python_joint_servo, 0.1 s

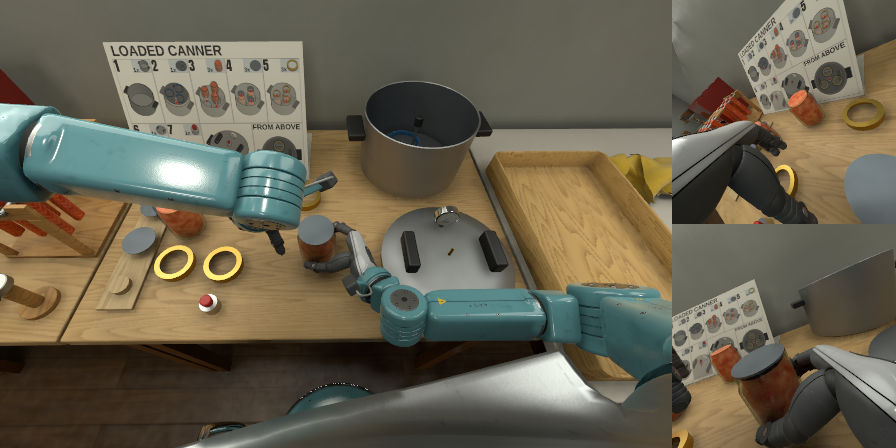R joints 31 38 -78 121 -38 -61 154, 430 -38 833, 47 76 -44, 85 -52 0, 67, tips 15 5 124, 24 87 125, 7 88 125. L joints 102 12 -107 114 63 -103 141, 438 64 912, 0 0 -100, -78 -62 0, 91, tips 15 6 125, 24 -100 126, 6 -100 126. Torso joints 278. Base. Camera 150 -15 1321, 56 -12 -82, -21 -98 0
right.servo_j([0.533, 0.668, -1.359, 2.108, -0.670, -1.057, 2.690])
right.gripper.move(0.067)
right.move_thumb(0.015, 0.005, 0.124)
right.move_index(0.024, 0.087, 0.125)
right.move_middle(0.007, 0.088, 0.125)
left.servo_j([1.775, 0.217, -1.860, 1.997, 1.097, -1.803, 2.463])
left.gripper.move(0.091)
left.move_thumb(0.015, 0.006, 0.125)
left.move_index(0.024, -0.100, 0.126)
left.move_middle(0.006, -0.100, 0.126)
torso.move(0.278)
base.move(0.000, 0.000, 0.000)

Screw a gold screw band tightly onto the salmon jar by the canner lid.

right.servo_j([0.533, 0.668, -1.359, 2.108, -0.670, -1.058, 2.690])
right.gripper.move(0.052)
right.move_thumb(0.016, 0.024, 0.123)
right.move_index(0.023, 0.075, 0.124)
right.move_middle(0.007, 0.079, 0.124)
left.servo_j([1.803, 0.346, -1.967, 2.083, 1.039, -1.713, 2.462])
left.move_middle(0.006, -0.101, 0.126)
